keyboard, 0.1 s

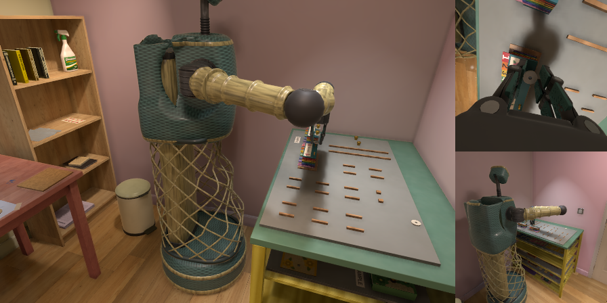R 429 522 1240, 1 100 0, 94 0 -33, 27. Base. Camera 632, 0 43 90, 100 0 0

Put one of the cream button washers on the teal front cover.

> f2 x11
